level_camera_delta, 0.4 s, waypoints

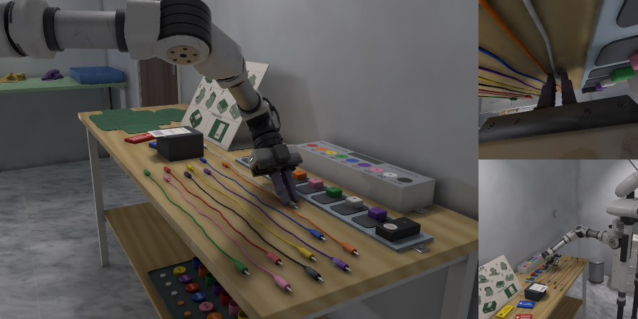R 110 352 848, 30 71 -64, 90 1 44, 11. Base. Camera 368, 0 30 96, 100 0 0

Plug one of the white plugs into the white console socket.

R504499494502500498489 B500500500
